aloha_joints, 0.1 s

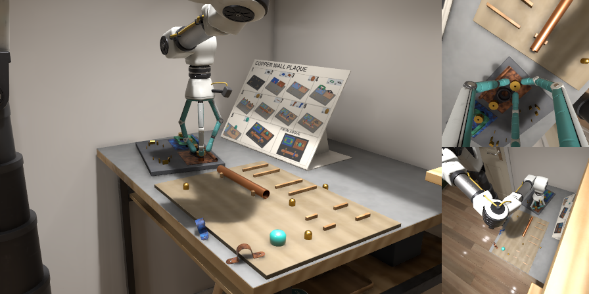R joints 72 37 -102 107 68 -73 -92, 512 -109 51, 0 0 -100, -97 22 0, 31, tips 0 -22 199, 19 11 199, -19 11 199. Torso joints 479. Base. Camera -274 -927 406, 69 66 -29, 69 -73 -1
[1.255, 0.639, -1.786, 1.866, 1.191, -1.273, -1.603, 0.18, 0.000, -0.022, 0.199, 0.019, 0.011, 0.199, -0.019, 0.011, 0.199, 0.479, 0.000, 0.000, 0.000]

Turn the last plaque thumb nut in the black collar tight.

[1.315, 0.628, -1.864, 1.864, 1.222, -1.220, -2.215, 0.17, 0.000, -0.021, 0.199, 0.017, 0.010, 0.199, -0.017, 0.010, 0.199, 0.479, 0.000, 0.000, 0.000]
